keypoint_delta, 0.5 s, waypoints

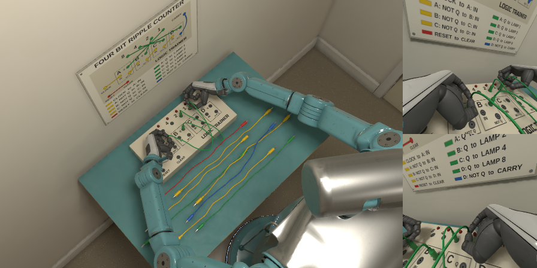R -50 1310 646, -55 62 -56, -68 5 73, 0, tips 18 38 105, 19 54 108, 7 45 63. L -116 1311 520, 60 61 52, 68 -5 -73, 0, tips 18 -38 105, 19 -54 108, 6 -44 63. Base. Camera 1387, 0 93 38, 100 0 0

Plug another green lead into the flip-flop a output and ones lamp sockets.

R499501500504505501504505501t501506498i501494496m500500500 L501500501496506495496507495t500495498i501505497m500499499 B500500500
